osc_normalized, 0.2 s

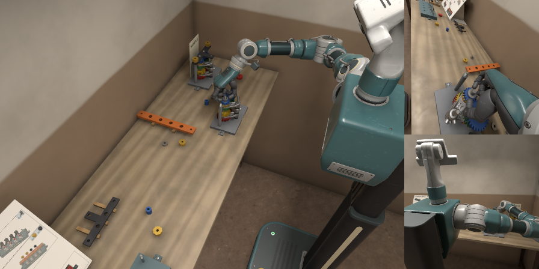R 488 -225 113, -14 13 -98, 70 71 0, 15, tips 18 26 107, 17 69 107, 6 44 74, -10 39 64, -22 40 58. Base. Camera 205 663 924, 27 -62 -74, -92 -40 0

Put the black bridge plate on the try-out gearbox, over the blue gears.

[-0.004, 0.002, 0.046, 0.000, 0.000, 0.000, 0.69, 0.000, 0.000, 0.000, 0.000, 0.000, 0.000, 0.000, 0.000, 0.000, 0.000, 0.006, 0.009, 0.000, 0.000, 0.000, 0.000, 0.000, 0.000]
